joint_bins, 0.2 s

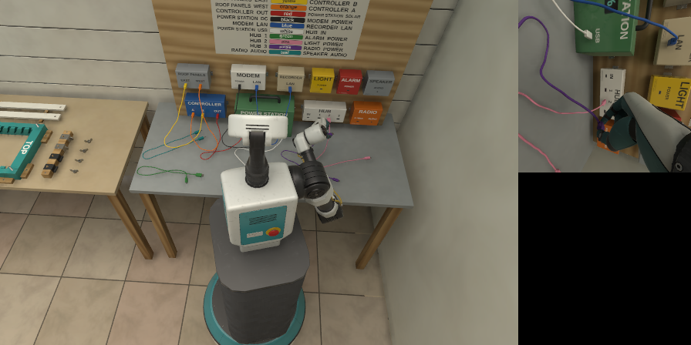R joints 5 23 119 -12 -79 -22, 446 -432 971, 9 -73 -68, 98 17 -5, 2, tips 14 35 124, 16 60 125, 7 45 62, -10 43 56, -22 41 51. Torso joints 373. Base. Camera -588 123 2168, 59 -13 -80, -20 -98 1

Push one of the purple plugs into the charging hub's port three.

129 130 129 137 133 121 0 128 127 128 128 128 128 128 128 128 128 128 128 128 128 128 128 128 128 128
